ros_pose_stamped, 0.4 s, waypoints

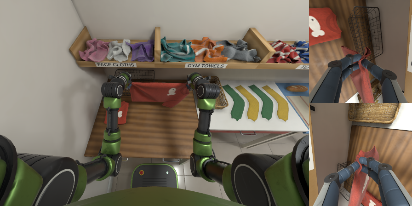R 614 -223 1109, 55 -1 -84, -81 -28 -52, 0, tips 0 -10 145, 12 5 146, -12 6 146. L 620 166 1108, 55 -1 -84, 79 -33 52, 0, tips 0 10 145, 12 -6 146, -12 -6 146. Base. Head 0 57. Camera 104 0 1679, 54 0 -84, 0 -100 0
right_pose: {position: {x: 0.6143, y: -0.2232, z: 1.1088}, orientation: {x: -0.765, y: 0.578, z: -0.229, w: 0.168}}
right_gripper: {position: 0.0000}
right_thumb: {thumb_x: 0.0000, thumb_y: -0.0100, thumb_z: 0.1448}
right_index: {index_x: 0.0115, index_y: 0.0047, index_z: 0.1462}
right_middle: {middle_x: -0.0115, middle_y: 0.0058, middle_z: 0.1463}
left_pose: {position: {x: 0.6200, y: 0.1656, z: 1.1083}, orientation: {x: 0.784, y: 0.552, z: 0.230, w: 0.168}}
left_gripper: {position: 0.0000}
left_thumb: {thumb_x: 0.0000, thumb_y: 0.0097, thumb_z: 0.1446}
left_index: {index_x: 0.0115, index_y: -0.0061, index_z: 0.1460}
left_middle: {middle_x: -0.0115, middle_y: -0.0060, middle_z: 0.1462}
base: {forward: 0.0000, left: 0.0000, turn_left: 0.000}
head: {pan: 0.000, tilt: 0.999}

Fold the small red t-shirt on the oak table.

right_pose: {position: {x: 0.5846, y: -0.2233, z: 1.0691}, orientation: {x: -0.773, y: 0.583, z: -0.202, w: 0.148}}
right_gripper: {position: 0.0005}
right_thumb: {thumb_x: 0.0000, thumb_y: 0.0195, thumb_z: 0.1260}
right_index: {index_x: 0.0115, index_y: -0.0187, index_z: 0.1328}
right_middle: {middle_x: -0.0115, middle_y: -0.0182, middle_z: 0.1328}
left_pose: {position: {x: 0.5900, y: 0.1667, z: 1.0693}, orientation: {x: 0.791, y: 0.558, z: 0.204, w: 0.149}}
left_thumb: {thumb_x: 0.0000, thumb_y: -0.0201, thumb_z: 0.1263}
left_index: {index_x: 0.0115, index_y: 0.0167, index_z: 0.1331}
left_middle: {middle_x: -0.0115, middle_y: 0.0179, middle_z: 0.1326}
base: {forward: -0.0003, left: 0.0001, turn_left: 0.000}
head: {pan: 0.000, tilt: 0.998}
